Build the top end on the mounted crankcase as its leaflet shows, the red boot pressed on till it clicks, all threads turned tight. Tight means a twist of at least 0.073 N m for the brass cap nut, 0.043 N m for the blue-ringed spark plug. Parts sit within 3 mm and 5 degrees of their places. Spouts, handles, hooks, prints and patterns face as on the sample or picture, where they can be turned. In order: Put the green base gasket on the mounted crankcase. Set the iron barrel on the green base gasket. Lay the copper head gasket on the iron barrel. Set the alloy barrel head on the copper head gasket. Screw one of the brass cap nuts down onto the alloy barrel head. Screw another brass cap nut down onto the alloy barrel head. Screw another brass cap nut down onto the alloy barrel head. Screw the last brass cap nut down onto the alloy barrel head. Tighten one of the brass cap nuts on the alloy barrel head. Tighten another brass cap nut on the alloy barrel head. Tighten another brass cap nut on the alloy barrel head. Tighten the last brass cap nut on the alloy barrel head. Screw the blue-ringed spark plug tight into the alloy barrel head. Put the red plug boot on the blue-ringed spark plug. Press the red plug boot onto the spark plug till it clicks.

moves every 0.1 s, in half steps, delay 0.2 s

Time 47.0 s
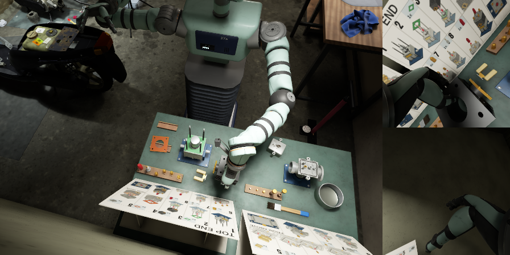C562 R424625406527524407415460465081t513490603i518589604m503590605e397677493 L532710310510595529529470591017t513475604i518445605m503445605e584677373

L483428538504540499500
L483428538504538499500
L481430536504538499500
L479434537502538499500
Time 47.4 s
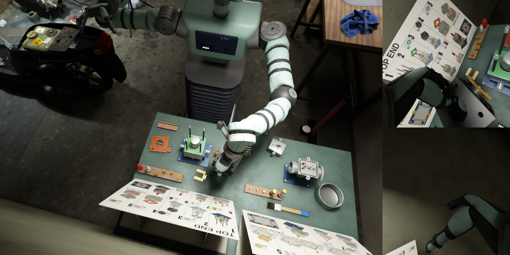C562 R424625406527524407415460465081t513490603i518589604m503590605e397677493 L528696317518595525554469578017t513475604i518445605m503445605e583671372

L477438538502538499500
L473442539503538497500
L467446539503538497500
L461454541501538497500
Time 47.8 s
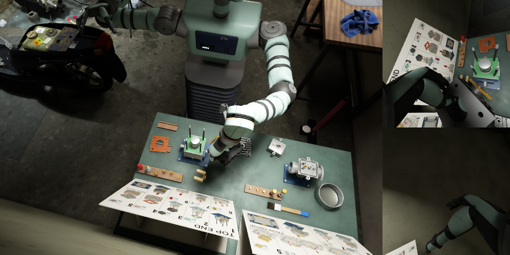C562 R424625406527524407415461465081t513490603i518589604m503590605e397677493 L523682325526595519576468556017t513475604i518445605m503445605e579665372

L458462544501538497500
L453470546502538499500
L448476546502538499500
L446484546501538497500
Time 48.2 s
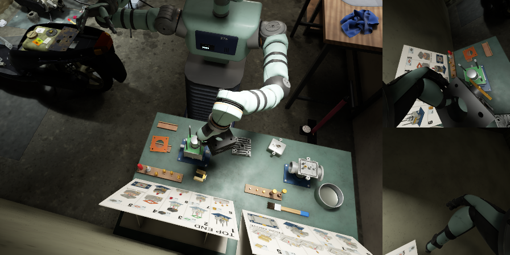C562 R424625406527524407415461465081t513490603i518589604m503590605e397677493 L514673333532594511589466531017t513475604i518445605m503445605e572659374

L446492546501538497500
L449500543501538497500
L458504536499536496500
L471508527499534498500
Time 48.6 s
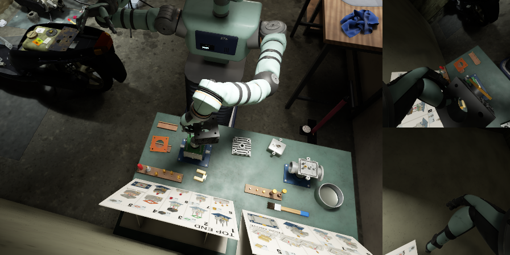C562 R424625406527524407415461465081t513490603i518589604m503590605e397677493 L502671342534594502594466503017t513475604i518445605m503445605e561656377

L485508518499528498500
L495504510499516498500
hold
L504494505
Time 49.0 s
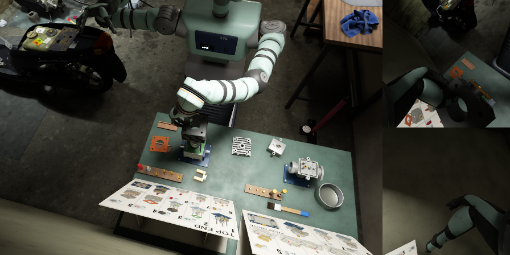C562 R424625406527524407415461465081t513490603i518589604m503590605e397676493 L494674347534594493591465480017t513475604i518445605m503445605e554657379

hold
hold
hold
hold
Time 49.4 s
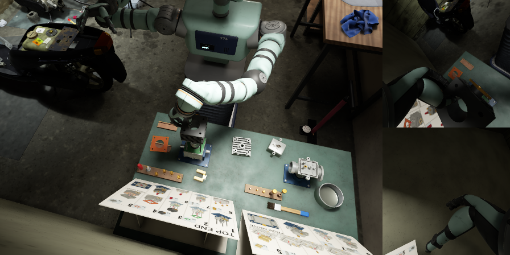C562 R424625406527524407415460465081t513490603i518589604m503590605e397676493 L494675348534594492591465478017t513475604i518445605m503445605e554658380

hold
L506490506
hold
L506492504
hold
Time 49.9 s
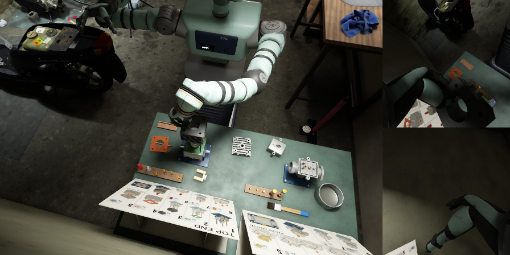C562 R424625406527524407415461465081t513490603i518589604m503590605e397676493 L494675348534594492591465478017t513475604i518445605m503445605e554658379

hold
hold
L504496505497502499500
L506500506496502499500
L506502506496502501500
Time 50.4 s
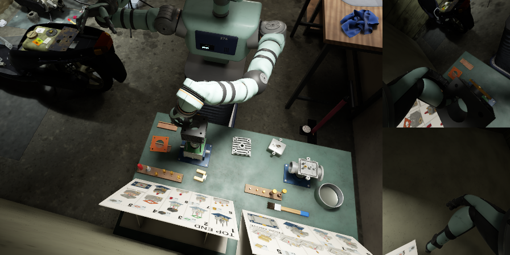C562 R424625406527524407415461465081t513490603i518589604m503590605e397676493 L494675348534594492591465478017t513475604i518445605m503445605e554658379

L506504506
L506504504497502499500
L503502503497502499500
L503502503
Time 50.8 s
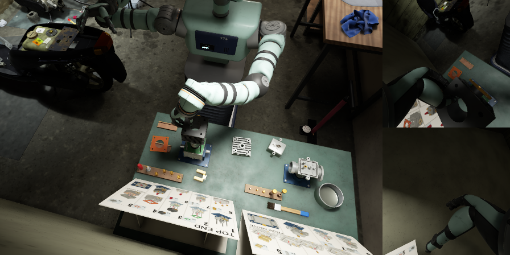C562 R424625406527524407415461465081t513490603i518589604m503590605e397676493 L495678348533594490591466477017t513475604i518445605m503445605e556661378

L504502505
L504500505
hold
hold
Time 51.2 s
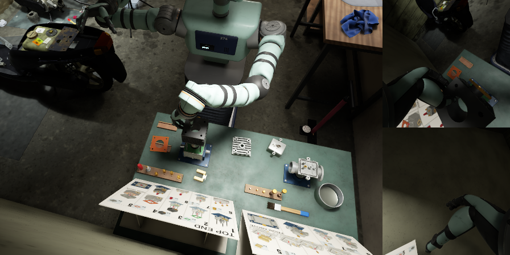C562 R424625406527524407415461465081t513490603i518589604m503590605e397676493 L495680348533594489591466477017t513475604i518445605m503445605e557663378

hold
L501510504
L501528504
L503536503
